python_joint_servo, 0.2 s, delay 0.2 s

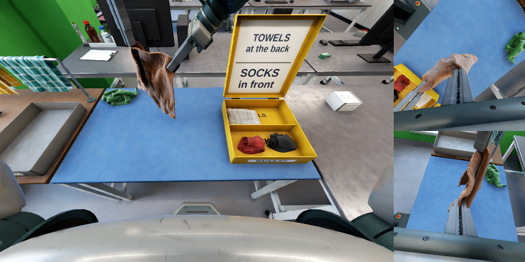R joints 136 13 -137 98 6 33 -72, 589 91 403, 0 68 -73, 100 -1 0, 3. L joints 119 35 -93 85 -67 105 -162, 620 222 472, 0 0 -100, 57 82 0, 3. Torso joints 737. Base. Head 0 54. Camera 129 1 651, 58 0 -82, 0 -100 0
right.servo_j([2.382, 0.223, -2.395, 1.717, 0.097, 0.584, -1.257])
right.gripper.move(0.003)
left.servo_j([2.084, 0.606, -1.629, 1.477, -1.168, 1.838, -2.836])
left.gripper.move(0.003)
torso.move(0.737)
base.move(0.000, 0.000, 0.000)
head.move(0.000, 0.949)

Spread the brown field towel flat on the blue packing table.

right.servo_j([2.388, 0.217, -2.401, 1.709, 0.091, 0.598, -1.254])
right.gripper.move(0.001)
left.servo_j([2.084, 0.606, -1.628, 1.478, -1.168, 1.838, -2.838])
left.gripper.move(0.001)
